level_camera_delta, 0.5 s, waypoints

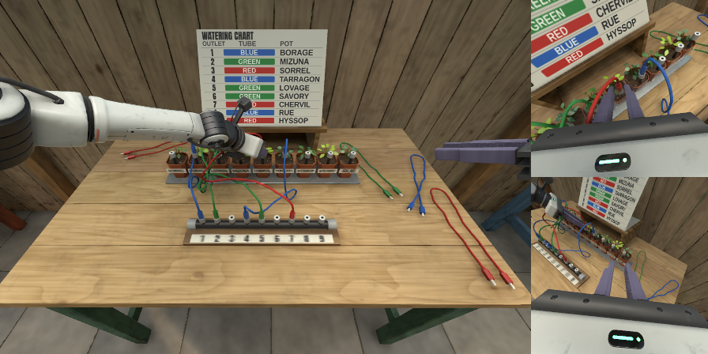R 380 291 363, -45 56 70, 84 0 54, 24. L -18 437 547, 36 71 61, 86 0 -50, 24. Base. Head 0 45. Camera 577, 0 71 70, 100 0 0

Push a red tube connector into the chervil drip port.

R500500500 L486435474500500500500
